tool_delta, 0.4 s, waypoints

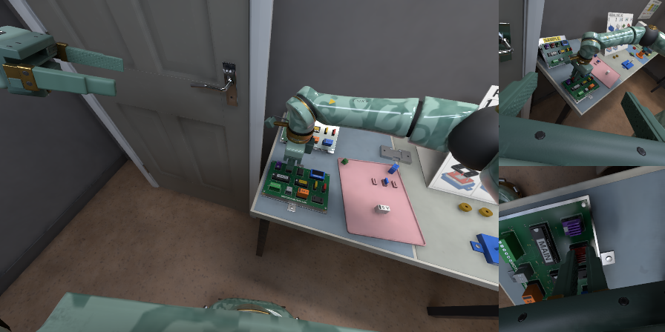R 131 467 370, 1 100 0, 31 0 95, 12. L -212 141 288, 88 37 30, 37 -16 -91, 110. Base. Camera 514, 0 79 61, 100 0 0

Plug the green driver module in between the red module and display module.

R500500497500500500515 L500501500500500500500 B500500500
